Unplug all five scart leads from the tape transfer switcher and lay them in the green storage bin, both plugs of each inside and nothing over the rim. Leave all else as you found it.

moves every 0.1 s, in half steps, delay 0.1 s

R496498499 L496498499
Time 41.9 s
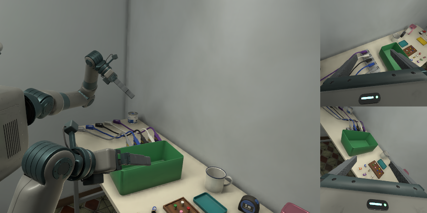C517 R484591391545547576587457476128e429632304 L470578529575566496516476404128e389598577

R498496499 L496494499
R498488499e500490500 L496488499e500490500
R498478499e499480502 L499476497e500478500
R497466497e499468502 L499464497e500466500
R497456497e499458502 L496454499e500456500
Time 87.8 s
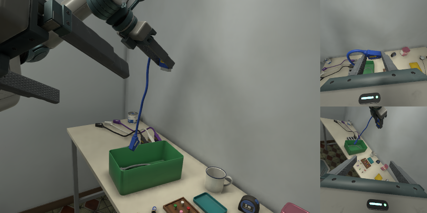C517 R474520337545547576587457475128e405563274 L508522434566559547558500418055e456449480

L507500472
L503500488
hold
hold
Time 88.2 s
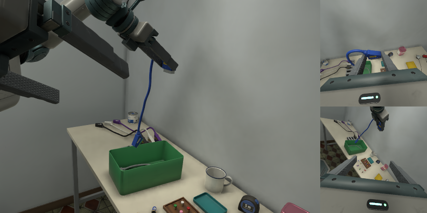C517 R474521337545547576587457475128e405563274 L510522429567559545556500417055e457450477

hold
hold
L497498503501500498500
hold
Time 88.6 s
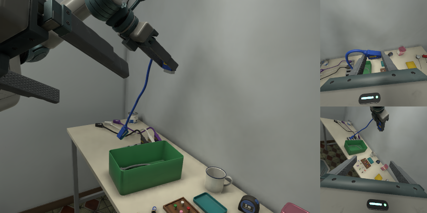C517 R474520337545547576587457475128e405563274 L510522429567559545556500417055e457450477

hold
hold
hold
hold
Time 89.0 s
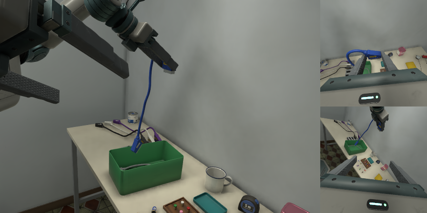C517 R474520337545547576587457475128e405563274 L510522429567558545556500417055e457450477

hold
hold
hold
hold
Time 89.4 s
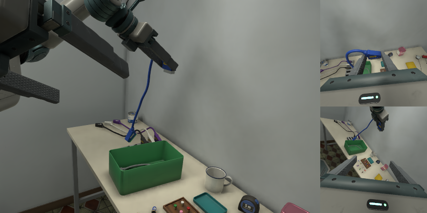C517 R474520337545547576587457475128e405563274 L510522429567558545556500417055e457450477

hold
hold
hold
hold
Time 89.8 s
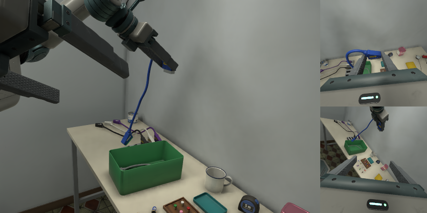C517 R474520337545547576587457475128e405563274 L510522429567558545556500417055e457450477

hold
hold
hold
hold
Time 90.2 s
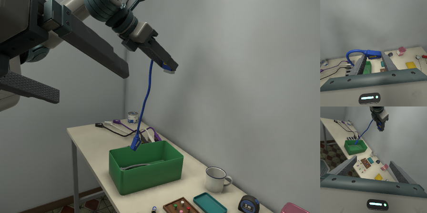C517 R474520337545547576587457475128e405563274 L510522429567558545556500417055e457450477

hold
hold
hold
hold
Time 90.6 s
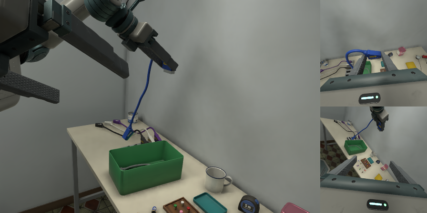C517 R474520337545547576587457475128e405563274 L510522429567558545556500417055e457450477

hold
hold
hold
L499502504
